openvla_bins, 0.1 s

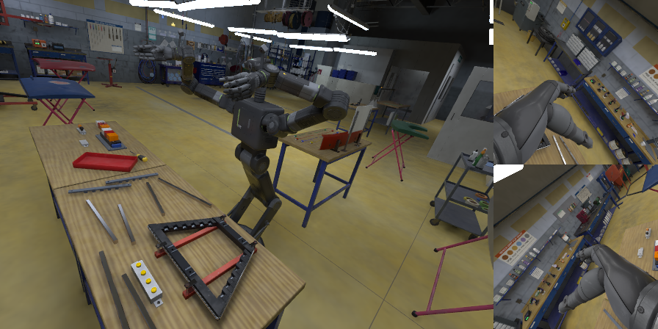R -498 -556 1117, -47 42 -78, -88 -31 36, 96, tips 15 -12 123, 21 106 124, 4 106 125, -13 107 122, -28 104 102. L -77 -283 802, -97 18 -15, -22 -52 83, 96, tips 15 12 123, 21 -106 124, 4 -106 125, -13 -107 122, -28 -104 102. Base. Camera 1587, 15 -89 -43

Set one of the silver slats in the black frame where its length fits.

128 128 127 128 128 128 255 128 128 128 128 128 128 128 128 128 128 128 128 128 128 128 128 128 128 128 128 128 255 128 128 128 128 128 128 128 128 128 128 128 128 128 128 128 136 107 128
